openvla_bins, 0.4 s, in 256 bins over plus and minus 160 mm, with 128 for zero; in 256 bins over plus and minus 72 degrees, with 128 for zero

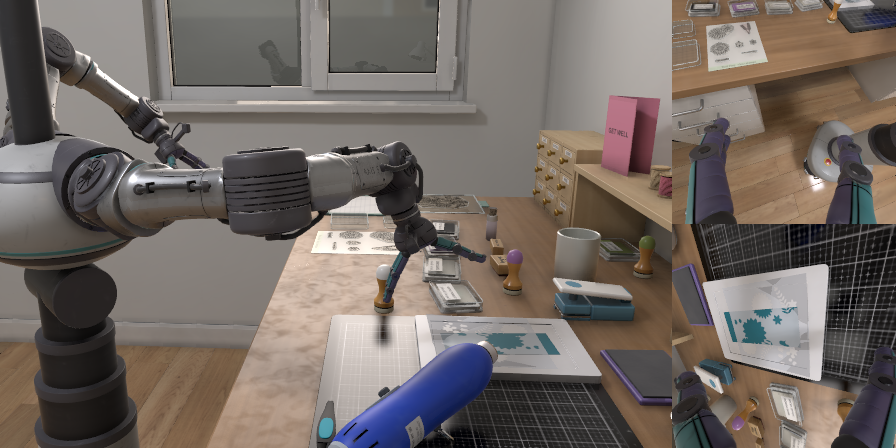R 135 81 839, 41 88 24, -91 38 16, 83, tips 0 -69 82, 8 68 85, -8 67 85. L -298 -99 1296, 65 76 -8, -41 25 -88, 83, tips 0 50 96, 8 -49 97, -8 -49 97. Camera 1176, 0 -96 -28

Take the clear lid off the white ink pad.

131 125 136 132 137 130 255 128 130 130 128 125 131 128 123 133 128 128 128 128 128 128 255 128 128 128 128 128 128 128 128 128
